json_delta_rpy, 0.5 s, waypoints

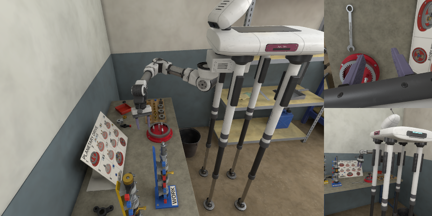R 622 221 204, -6 16 -99, 93 36 0, 53. Base. Camera 434 1014 845, 8 -84 -54, -100 -7 -3

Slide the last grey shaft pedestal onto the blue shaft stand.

{"arm": {"position": {"x": 121.2, "y": -132.8, "z": -62.4}, "rotation": {"roll": -3.9, "pitch": -1.8, "yaw": -34.2}}, "base": {"forward": -0.2, "left": 0.0, "turn_left": 0.0}}
